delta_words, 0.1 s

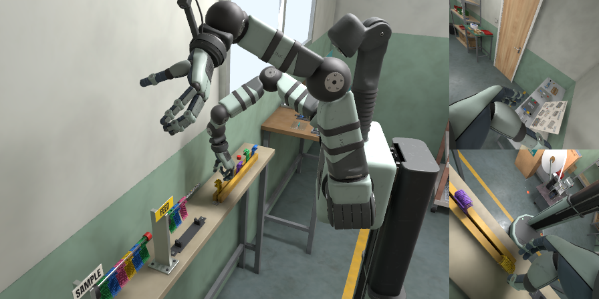R -8 805 1280, -38 91 18, 82 42 -39, 38, tips 12 14 104, 20 64 105, 5 64 105, -8 34 55. L -107 226 575, -86 43 -29, -45 -36 81, 81, tips 13 10 103, 18 -89 104, 3 -89 105, -11 -90 102. Base. Camera 1774, 0 48 88, 100 -1 0

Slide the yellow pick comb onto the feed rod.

R left 1 down 4 away 1 open 1t500500500i500500500m500500500r500500500 L right 0 B500500500
